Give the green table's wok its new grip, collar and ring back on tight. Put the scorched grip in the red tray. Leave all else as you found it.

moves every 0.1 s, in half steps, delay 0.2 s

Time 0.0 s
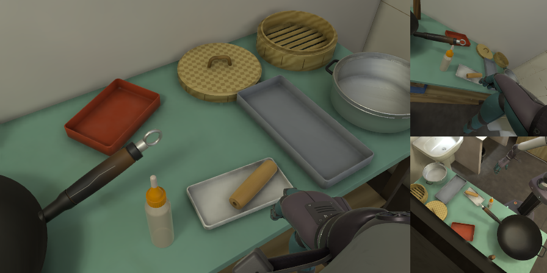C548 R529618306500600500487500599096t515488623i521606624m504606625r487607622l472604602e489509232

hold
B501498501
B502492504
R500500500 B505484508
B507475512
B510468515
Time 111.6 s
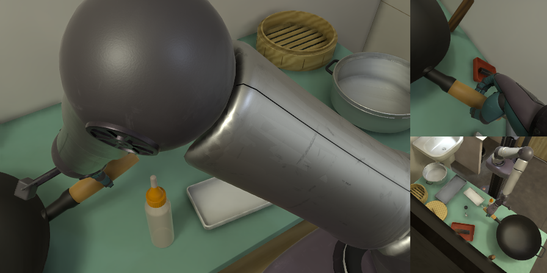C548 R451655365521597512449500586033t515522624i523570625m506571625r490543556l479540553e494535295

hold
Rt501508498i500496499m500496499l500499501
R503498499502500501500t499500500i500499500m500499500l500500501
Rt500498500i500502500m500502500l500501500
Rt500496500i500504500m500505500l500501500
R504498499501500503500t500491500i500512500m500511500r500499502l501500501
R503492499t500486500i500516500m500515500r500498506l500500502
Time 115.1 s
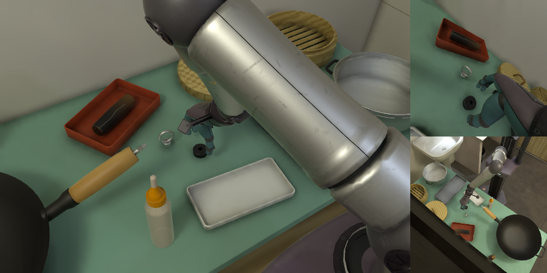C548 R498679410500600500447500585067t515505624i524588625m506588625r490540566l478539560e497552346

hold
R503516499t500506500i500495500m500495500
R503530499
R503538499t500506500i500495500m500495500
R502536501t500505500i500495500m500495500
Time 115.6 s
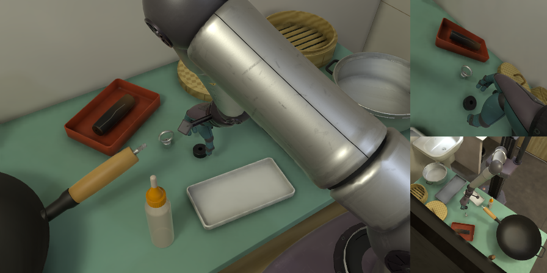C548 R498680410500600500447500585062t515508624i524585625m506585625r490540566l478539560e497553346

R504532499t500504500i500495500m500495500
R502528501t500504500i500495500m500495500
R503520499t500504500i500495500m500495500
Rt500504500i500495500m500495500
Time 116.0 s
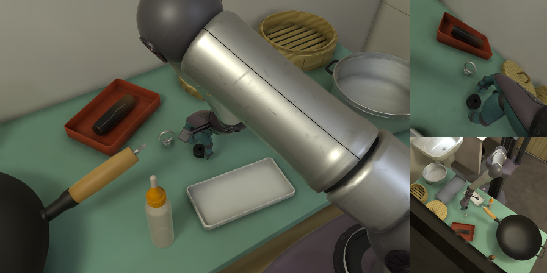C548 R498687410500600500447500585049t515514624i524578625m506578625r490540566l478539560e494560348

Rt500504500i500495500m500495500
Rt500504500i500495500m500496500
Rt500504500i500495500m500496500
Rt500504500i500495500m500496500
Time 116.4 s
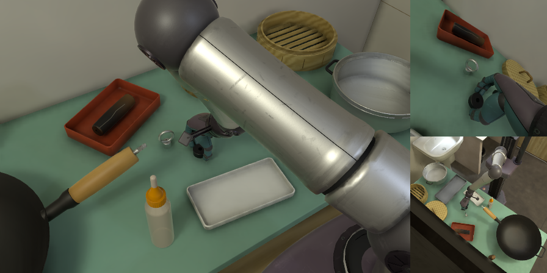C548 R498688410500600500447500585038t515519624i524572625m506572625r490540566l478539560e494562348

Rt500504500i500495500m500496500
Rt500499500i500499500m500498500
Rt500505499i500497499r500500499l501500499
R503498499t501511498i499495499m500497499r500500497l501500497
R503488499t501516497i499493498m500495498
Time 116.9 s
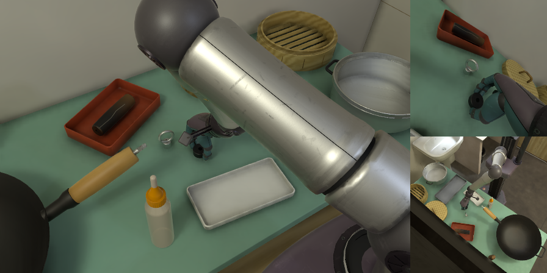C548 R498688410500600500447500585034t515520624i524569626m506569625r490540566l478539560e494562348

R504472499499500502500m500494498r500500497l501500497
R506434502493498514500t501515497i499492498m500493498r500500497l501500497e554432521
R508400503486496527500r500500497e594398534
R508374503481494538500r500500497l500500498
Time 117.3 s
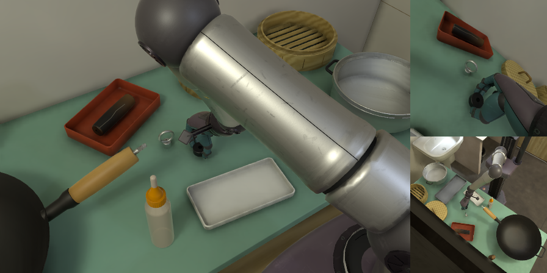C548 R498686410500600500447500585031t515522624i524568625m506569625r490540563l479539556e494560348

R507366498479494543500r500500497l500500498
R500374487477494547500
R495392477475494548500r500501498l500501498
R490418469475494548500
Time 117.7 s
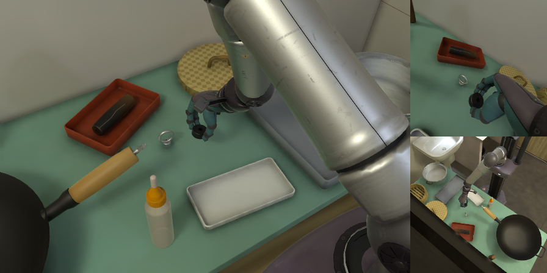C548 R498668410481598491446497584031t515522624i524568625m506569625r491540559l479539553e509544352

R485438465475494548500
R480456459476494547500t502515497r499501499l500501499
R477464456477494547500
R475470451477494547500
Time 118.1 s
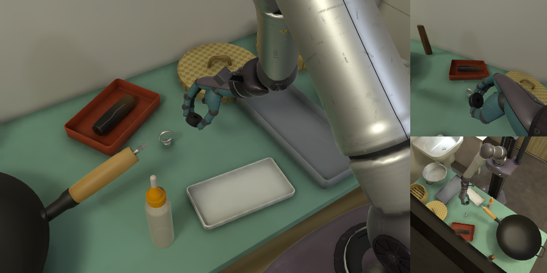C548 R495654404455586476444493583031t515522624i524568625m506569625r490541558l479540552e524536356

R473474449477494547500t502513498r500501499l500501499
R471476448477494549500t501512498i499494499m500494498
R470478445475492548500t501510498m500495498r500501499
R470478445475494548500r500501499
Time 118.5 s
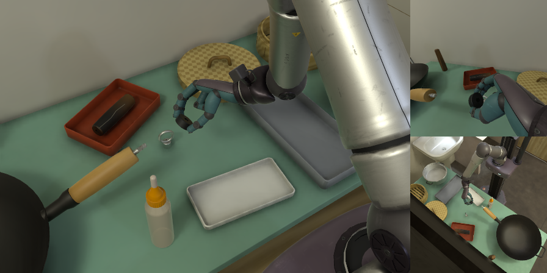C548 R489649396436568465443489582031t515522625i524568625m506569625r490542556l478541551e529538361

R468478445477494547500
R467482448479494543500t501511498e507544536
R466488452483496537500
R462498457487496525500
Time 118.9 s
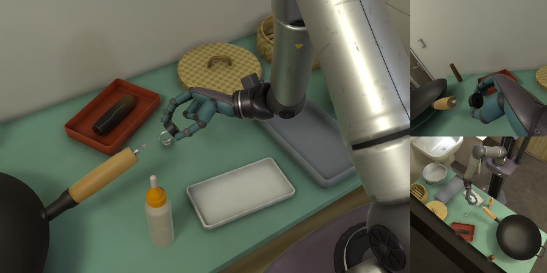C548 R484645388424548456444486581031t515522624i524568625m506568625r490543556l478542550e532543366

R460506463
R469508474
hold
R494502494
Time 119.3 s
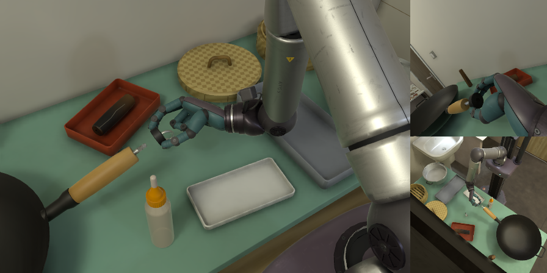C548 R477645381419534452444484581031t515522624i524568625m506568625r490543556l478542550e530549370

hold
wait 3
R499498496
R496498494
R496498494499500502500
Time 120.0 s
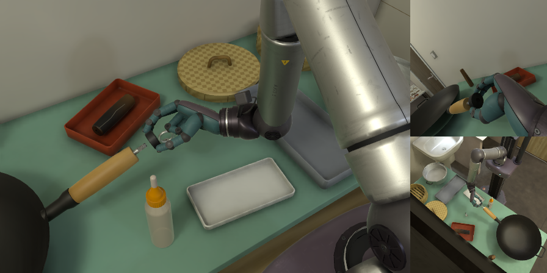C548 R476645381419534451444484581031t515522624i524568625m506568625r490543556l478542550e530549370

hold
hold
hold
hold
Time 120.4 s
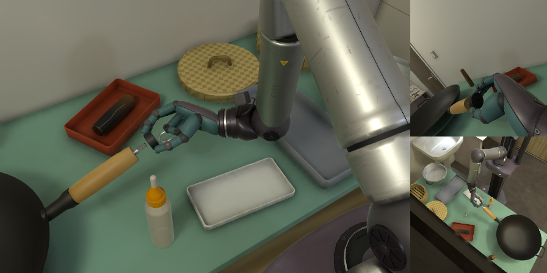C548 R476645380419533451444484581031t515522624i524568625m506568625r490543556l478542550e530549370

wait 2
R501500498
R499502497
R497504497
R495504496
R494502494
R492502493
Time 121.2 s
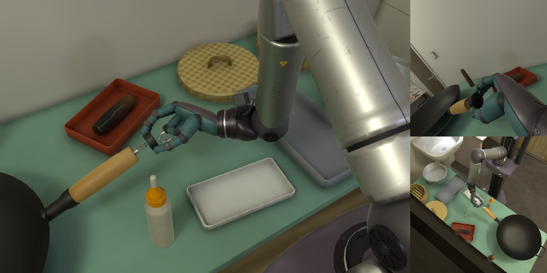C548 R475646380419533451444484581031t515522624i524568625m506568625r490543556l478542550e529550370

R492502493
R494502494
R496502494
hold
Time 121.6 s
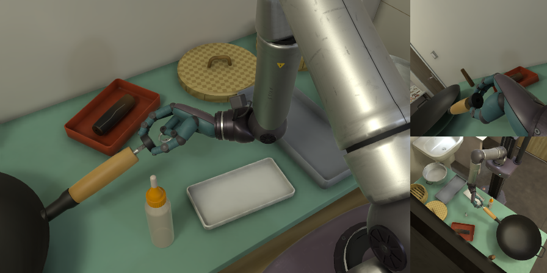C548 R474646379419533451444484581031t515522624i524568625m506568625r490543556l478542550e529550370

hold
hold
hold
hold
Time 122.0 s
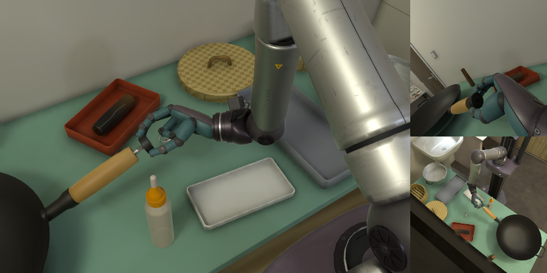C548 R473647379419533451444484581031t515522624i524568625m506568625r490543556l478542550e528551370

hold
R497500497
R492502493
R487504489
R485506488
R483506488
R485506488
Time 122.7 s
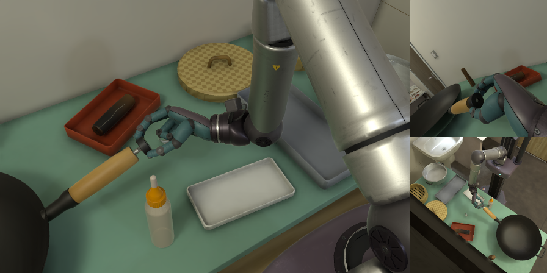C548 R471647378419533451444484581031t515522624i524568625m506568625r490543556l478542550e527551370

R491504490499500502500
R496502494
hold
hold
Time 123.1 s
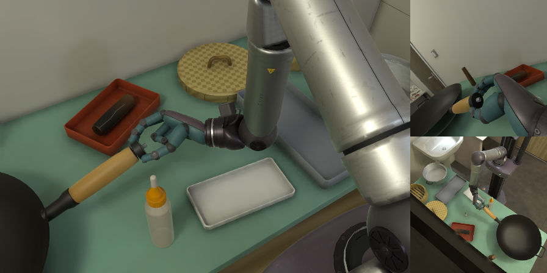C548 R469648376419533451444484581031t515522624i524568625m506568625r490543556l478542550e526552370

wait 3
Rt500506499i500497500m500498500
Rt501500500i500499500m500499500
R503498499502500501500t500498500i500502500m500502500
Rt500496500i500504500m500504500
